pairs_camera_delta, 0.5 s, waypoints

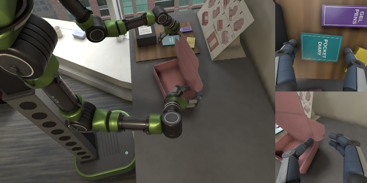R 239 2 940, 72 -34 60, 66 59 -46, 40, tips 0 -29 145, 12 28 147, -12 28 147. L 205 -318 1323, 9 38 92, 100 -6 -7, 126, tips 0 74 146, 12 -72 147, -12 -73 147. Base. Camera 1789, -11 -53 -84

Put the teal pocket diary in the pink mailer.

R: position x=+0 y=+0 z=+0 grip=-1 thumb thumb_x=+0 thumb_y=+0 thumb_z=+0 index index_x=+0 index_y=+0 index_z=+0 middle middle_x=+0 middle_y=+0 middle_z=-1 | L: position x=+0 y=+0 z=+0 rotation rx=+0.0 ry=-0.1 rz=+0.1 grip=-14 thumb thumb_x=+0 thumb_y=-9 thumb_z=+0 index index_x=+0 index_y=+9 index_z=+0 middle middle_x=+0 middle_y=+9 middle_z=+0 | base forward=+0 left=+0 turn_left=+0.0
